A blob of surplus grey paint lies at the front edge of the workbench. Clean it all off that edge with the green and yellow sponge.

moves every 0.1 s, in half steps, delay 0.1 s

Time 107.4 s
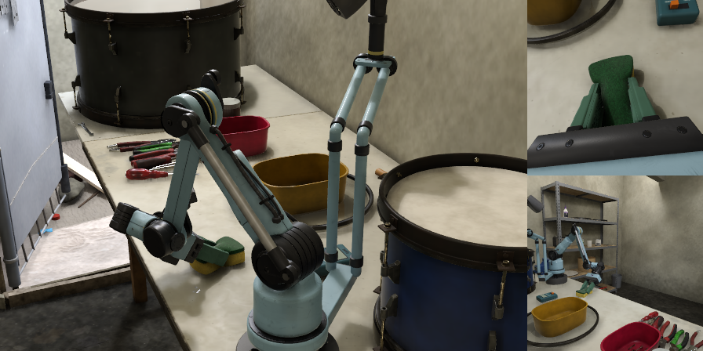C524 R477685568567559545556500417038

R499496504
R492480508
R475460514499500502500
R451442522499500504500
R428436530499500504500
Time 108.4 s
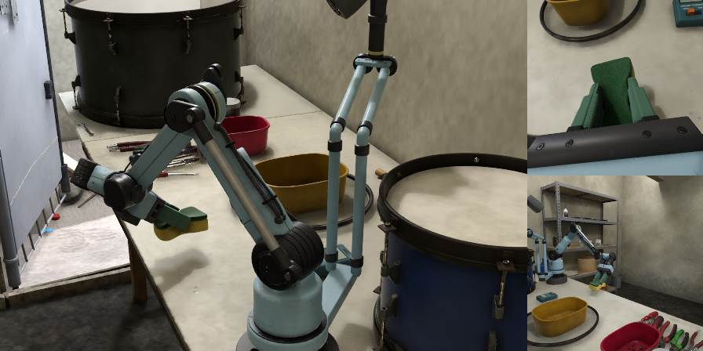C524 R458670577565562543556500417037

hold
R465486515499498502500
R429472531499498504500
R423468533499500504500
R446478523499500504500
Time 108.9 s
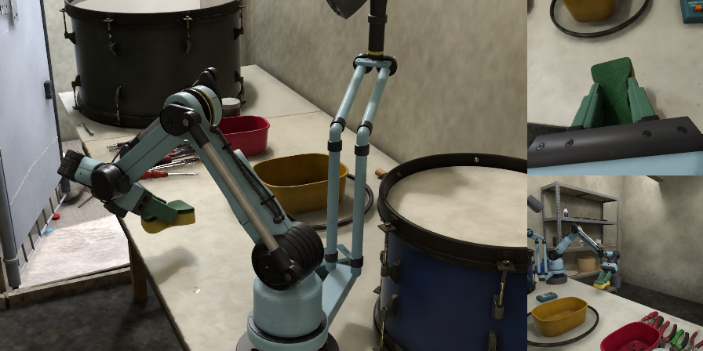C524 R450667580564563544557500418037

R472488511499500502500
hold
hold
hold
R514506485498500499500
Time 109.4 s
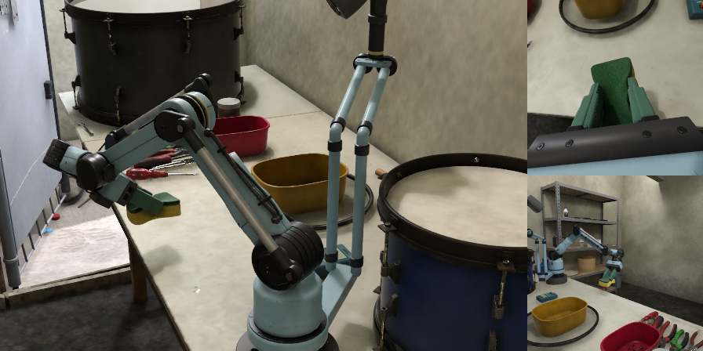C524 R445665582563564543556500417037

R530512467499500498500
R552520439497502495500
R565526420497502495500
R575530408495504495500
R578532405495504495500
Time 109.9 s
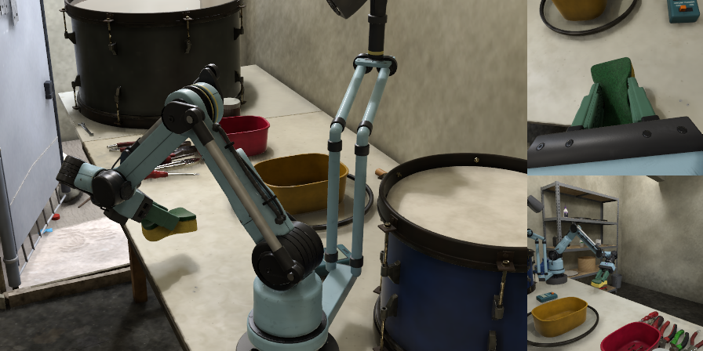C524 R455669570565563542556497417037

R580532406495504495500
R577532407495502495500
R568542419495504495500
R553552434
R531556461
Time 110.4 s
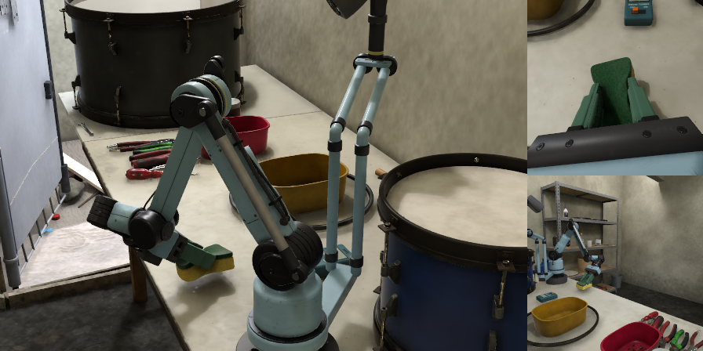C524 R473678549569562538554492416037

R513550483
R503532497
hold
hold
hold
